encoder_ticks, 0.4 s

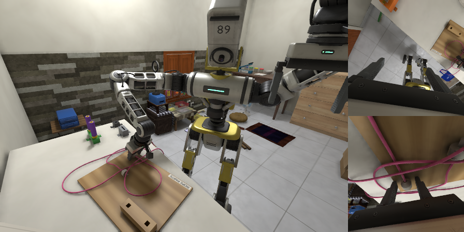R joints 99 48 -125 115 -102 89 -9, 356 -304 25, -11 -46 -88, 97 -23 0, 47. L joints 154 40 -127 88 -46 103 -143, 397 244 408, 0 0 -100, 0 -100 0, 110. Torso joints 376. Base. Camera 822 120 526, -82 -38 -43, -43 90 2
3170,2593,620,3352,888,3058,1951,47,3796,2501,607,3045,1528,3219,424,110,376,0,0,2048

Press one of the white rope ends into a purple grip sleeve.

3169,2592,620,3352,889,3058,1952,0,3796,2501,607,3045,1528,3218,424,110,376,0,0,2048
